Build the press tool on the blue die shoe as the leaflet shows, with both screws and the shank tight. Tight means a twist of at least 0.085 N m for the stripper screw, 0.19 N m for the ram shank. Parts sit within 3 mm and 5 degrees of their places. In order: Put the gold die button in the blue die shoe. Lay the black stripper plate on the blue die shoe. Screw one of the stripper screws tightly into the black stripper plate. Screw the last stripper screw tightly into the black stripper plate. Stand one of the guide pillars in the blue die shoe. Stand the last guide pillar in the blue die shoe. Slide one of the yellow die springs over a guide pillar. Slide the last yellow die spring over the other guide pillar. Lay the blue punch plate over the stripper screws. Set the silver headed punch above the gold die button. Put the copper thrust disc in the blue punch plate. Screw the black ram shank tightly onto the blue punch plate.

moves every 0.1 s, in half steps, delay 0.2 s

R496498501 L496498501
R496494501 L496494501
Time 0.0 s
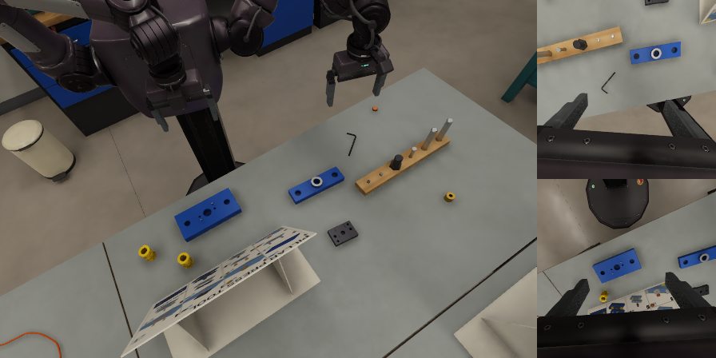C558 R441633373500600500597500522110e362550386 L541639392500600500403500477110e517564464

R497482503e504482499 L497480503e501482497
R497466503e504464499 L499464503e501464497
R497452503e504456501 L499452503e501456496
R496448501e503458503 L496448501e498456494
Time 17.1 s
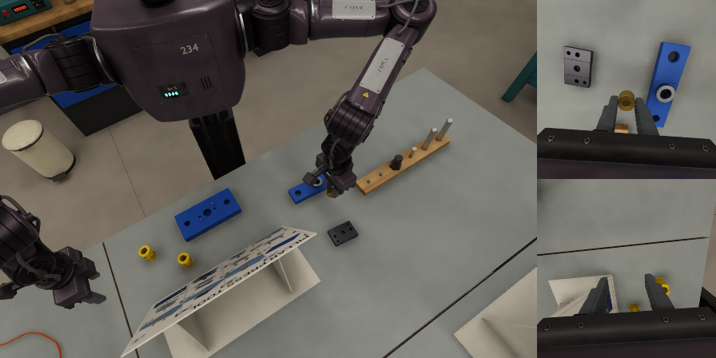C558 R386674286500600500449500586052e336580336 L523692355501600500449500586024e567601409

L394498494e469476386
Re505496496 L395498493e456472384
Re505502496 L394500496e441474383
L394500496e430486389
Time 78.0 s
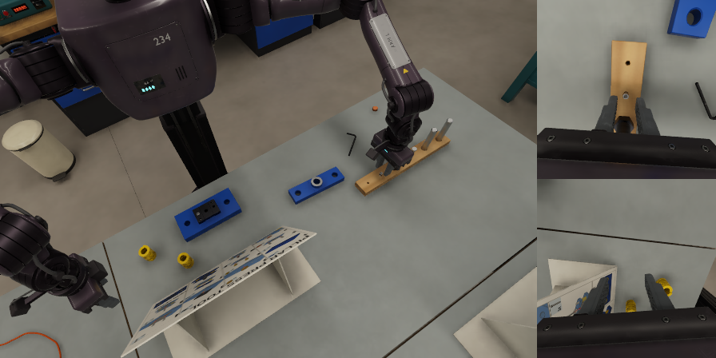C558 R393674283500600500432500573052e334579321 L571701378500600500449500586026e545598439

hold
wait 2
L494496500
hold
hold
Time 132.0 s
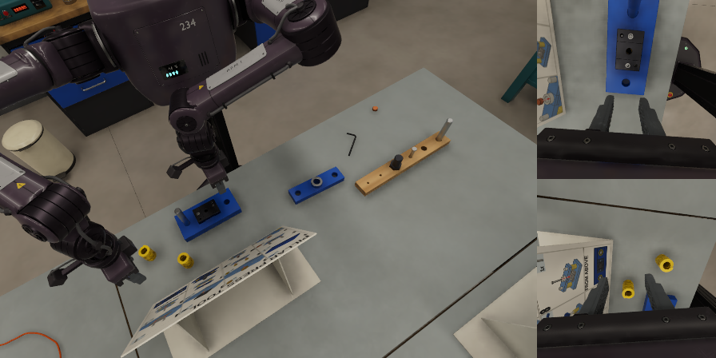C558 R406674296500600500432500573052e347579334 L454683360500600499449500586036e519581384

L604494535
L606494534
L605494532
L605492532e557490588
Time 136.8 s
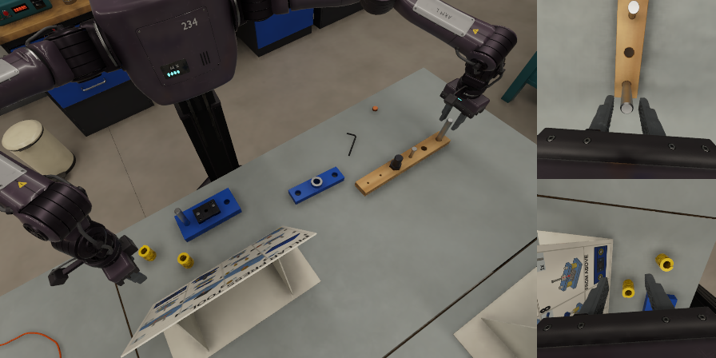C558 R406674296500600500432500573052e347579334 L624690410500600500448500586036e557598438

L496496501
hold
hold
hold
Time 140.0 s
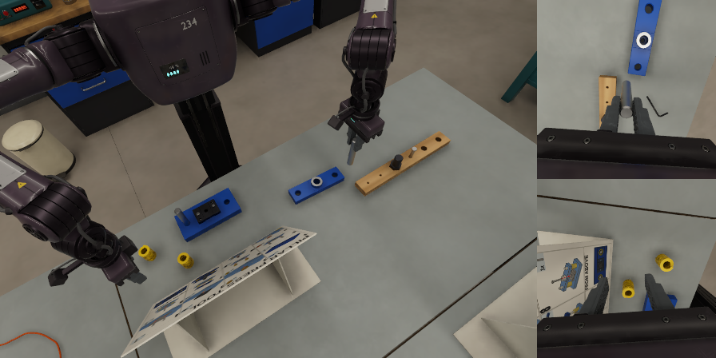C558 R406674296500600500432500573052e347579334 L538667375501600501449500586018e555581442

L391504475e480484420
L390506478e477490417
L390506478e472492417
L391508480498502501500e463494414
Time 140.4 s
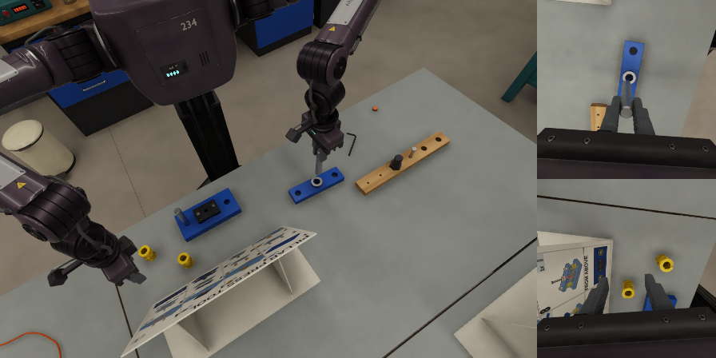C558 R406674296500600500432500573052e347579334 L514669369501600501449500586018e551576425

L391510482e454496413
L392510484e447502413
L392512484e442508415
L393516487e434514417
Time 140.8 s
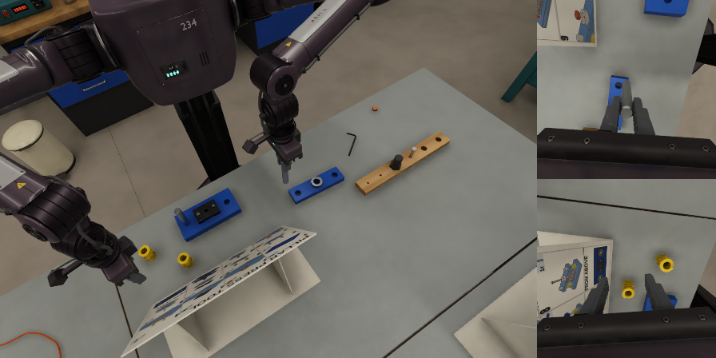C558 R406674296500600500432500573052e347579334 L490671364501600500449500586018e541575405

R501498504 L394518489e430518423
L396520489e424518430
L402526493e423520439
L413530495e429526449
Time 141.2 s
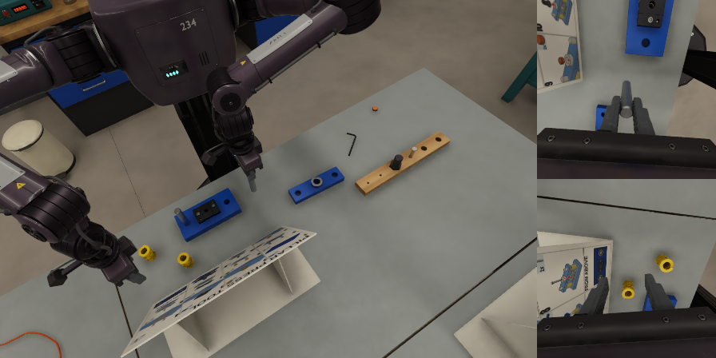C558 R406674296500600500432500573052e347579334 L466675360501600500449500586018e525579388

L439532496e445526465
L466528500
L486516503
hold
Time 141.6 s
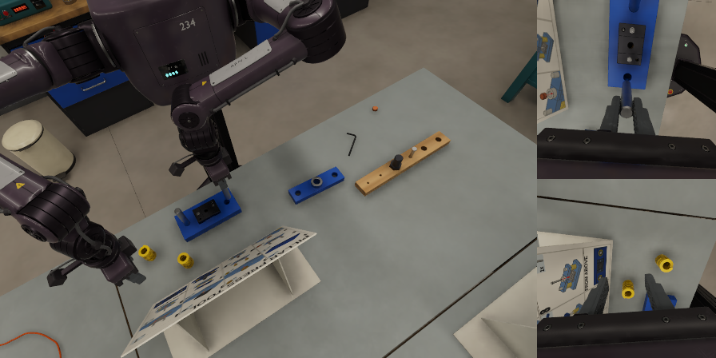C558 R405674296500600500432500573052e347579334 L449683358501600500449500586018e512584379

hold
hold
hold
hold
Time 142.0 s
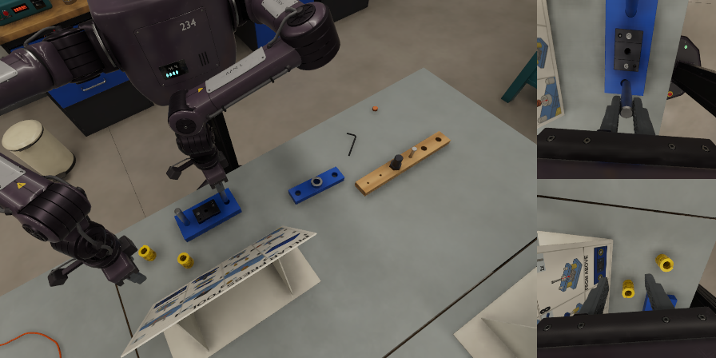C558 R406674296500600500431500573052e347579334 L448684359500600500449500586018e512584379

L503498503
L508500504
hold
hold
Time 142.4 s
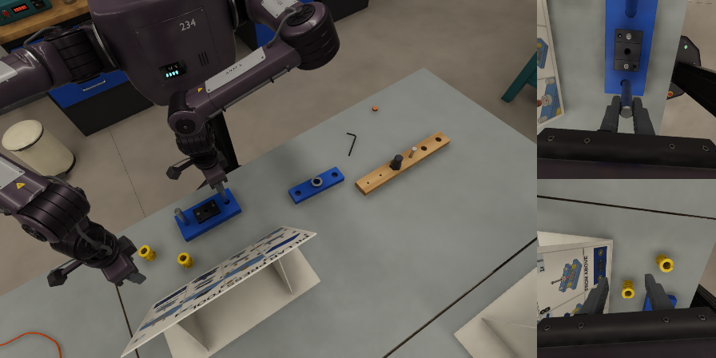C558 R406674296500600500432500573052e347579334 L448684358500600500449500586018e512584379

hold
hold
L501498502
L500500500
L500504500
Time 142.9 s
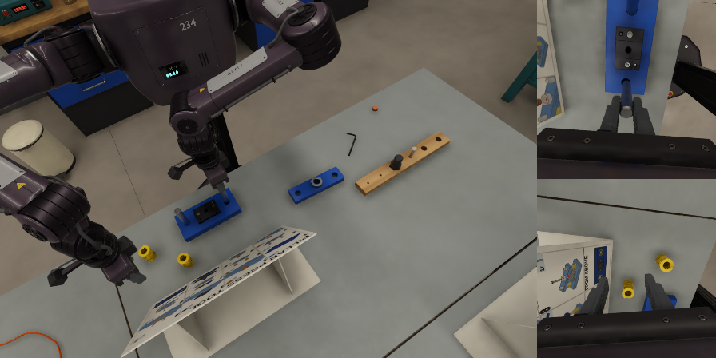C558 R406674296500600500432500573052e347579334 L449684358500600500449500586018e512584379

L501506502
L501506504
L501506504
L501508502
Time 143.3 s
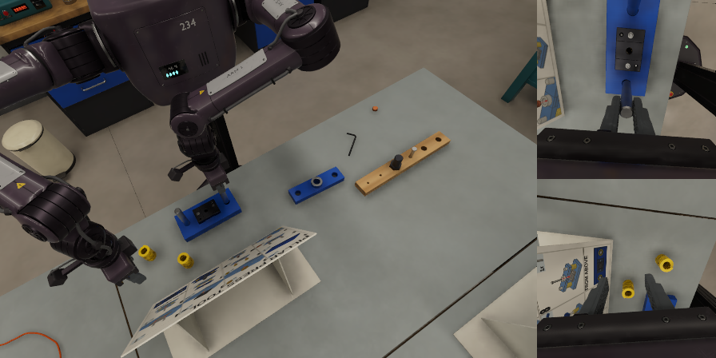C558 R406674296500600500432500573052e347579334 L449686358500600500449500586018e512585379

L501508502
L499506504
L499506504
L499508504
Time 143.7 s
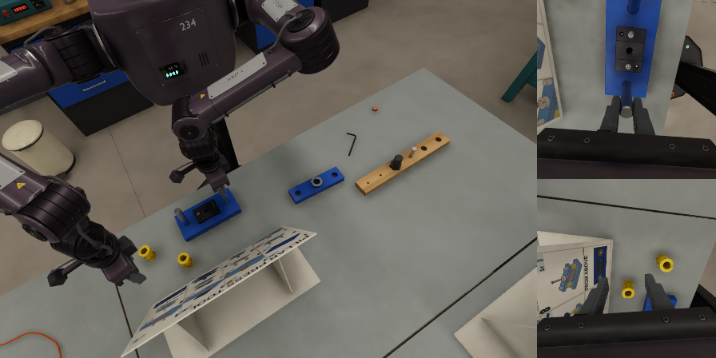C558 R406674296500600500432500573052e347579334 L449688358501600500449500586018e512587378

L499508503501500502500
L501508504
L499508504
L499506504500500500513
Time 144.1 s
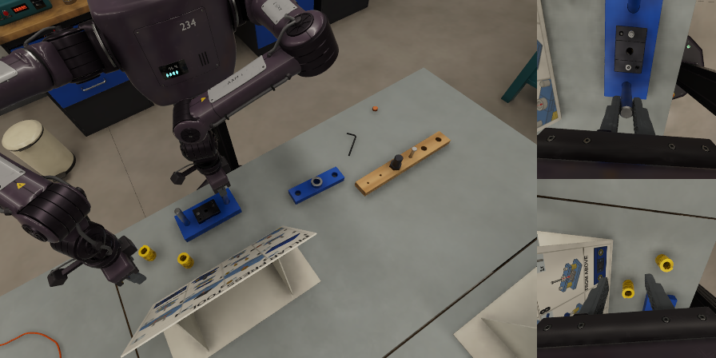C558 R406674296500600500432500573052e347579334 L449690358501600500449500586018e511588378

hold
hold
L501500504501500502500
hold
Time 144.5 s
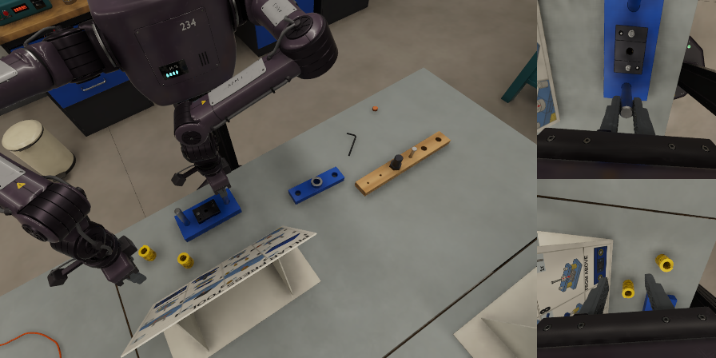C558 R406674296500600500432500573052e347579334 L449691358501600500449500586021e511589378

hold
L501498502
hold
hold
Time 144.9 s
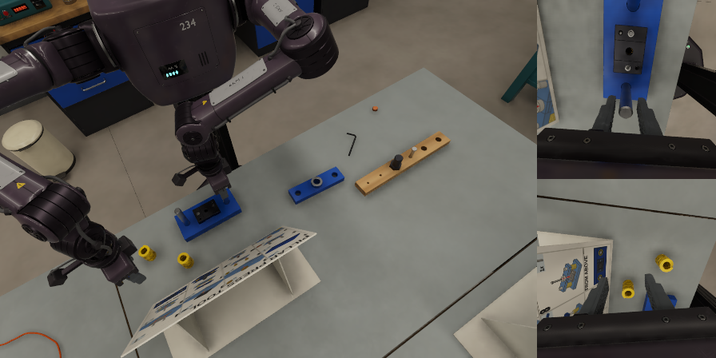C558 R406674296500600500432500573052e347579334 L449691358500600500449500586031e511589378

hold
R514512514500506500500 L501478504
R528528526500512500500 L501458504500500500539
R542544540500514500500 L506444504
R554556551500516500500 L515440505e516460515
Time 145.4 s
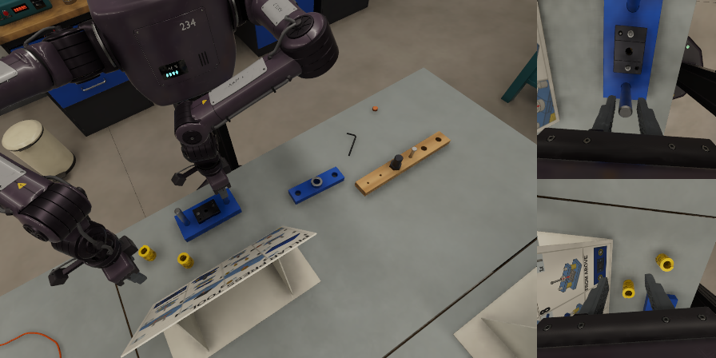C558 R407677298500600500434500575052e349580332 L449688358500600500449500586031e512586379

R557564552498518501500 L540452511
R551562547498516501500 L569470515500502500500
R538552535500514500500 L588488519
R523538522499510498500 L597502522500502500500
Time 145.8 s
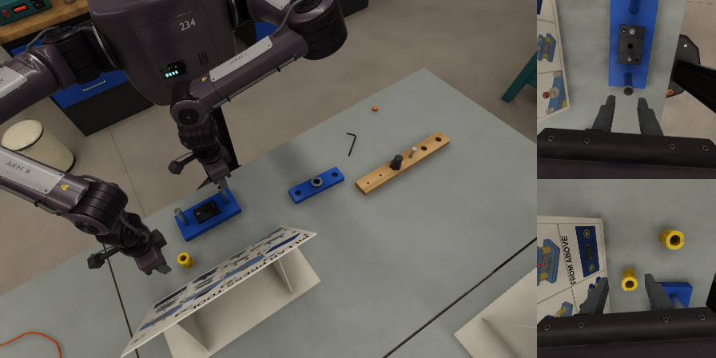C558 R419690308500600500444500583052e358586327 L455677359500600500450500586046e521579385

R508520510 L598512524e570498560
L595516523500502500500e563500562
R499498503500500500500 L595522523e562508567
L595526523500502500500e553514566
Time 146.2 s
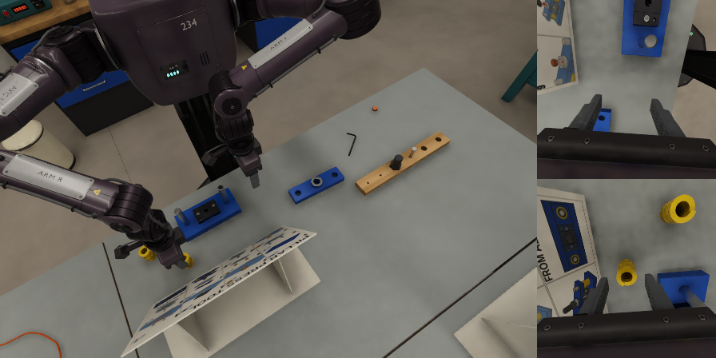C558 R423697311500600500449500586052e360589326 L476678364500600500451500587070e537579398

Re510494498 L595530521e546516562
L595532521499502498500e542514564
L592538520e533520556
L588542519e530532555
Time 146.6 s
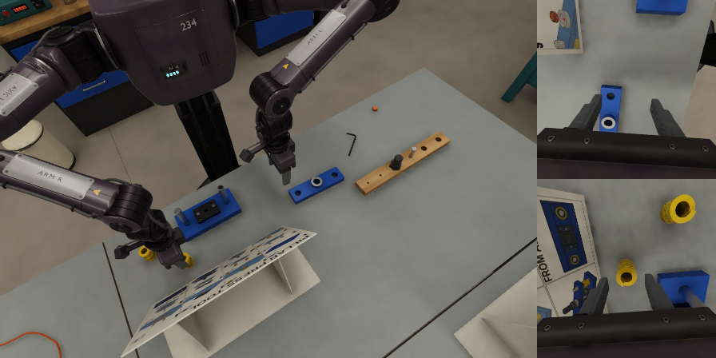C558 R423697311500600500449500586052e361589326 L497685368499600500452500588070e548582413

L576546517500502500500e526544548
L563548516e521544541
L542544510e513540525
L522536507e505530509
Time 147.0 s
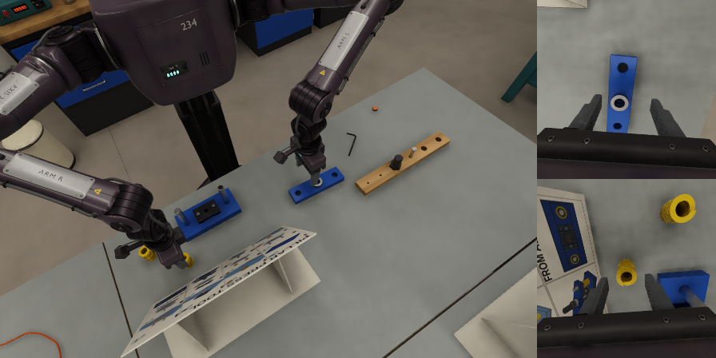C558 R423697311500600500449500586052e361588326 L515694372499600500453500588070e554590425

L508518504
L499504503
hold
hold
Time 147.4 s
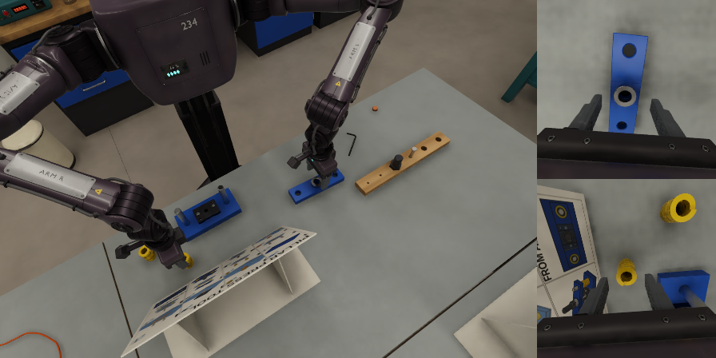C558 R423697311500600500449500586052e361589326 L520701373500600500453500588070e555594427

hold
hold
hold
R501498504 L498498501
hold
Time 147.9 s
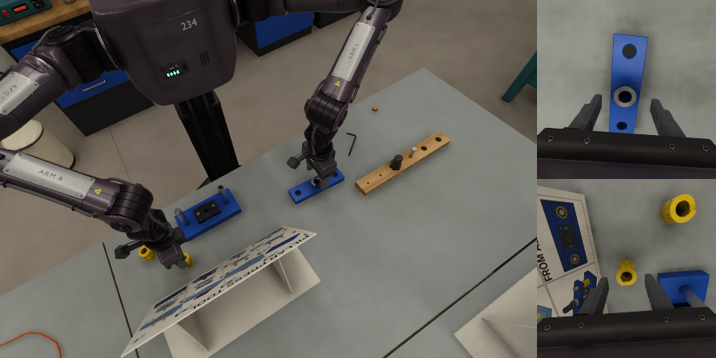C558 R423697311500600500449500586052e361589326 L520701373500600500453500588070e555594427

L498500501
hold
hold
R498512501
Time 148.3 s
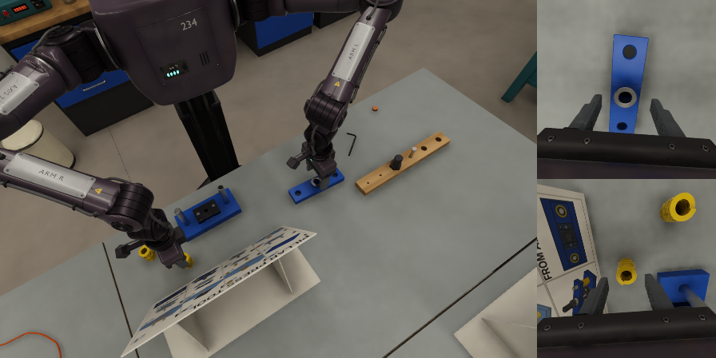C558 R423697312500600500449500586052e361589326 L520701373500600500453500588070e555594426

R498526501
R499534503
R499534503
R500530500
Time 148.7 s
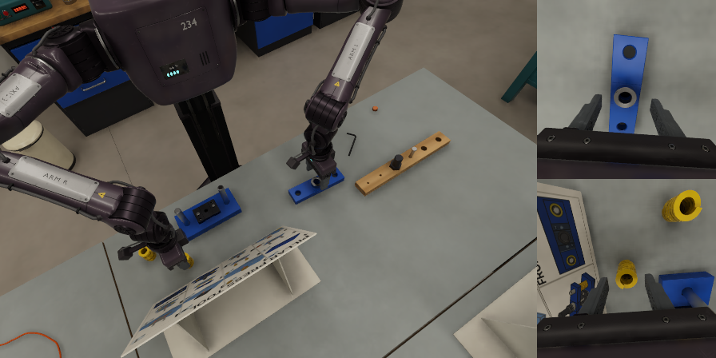C558 R423702312500600500449500586052e363591325 L520701373500600500453500588070e555594426

R498526501500500500460
R499514503500500500460e499522498
R499504503500500500460e496518499
Re502508499
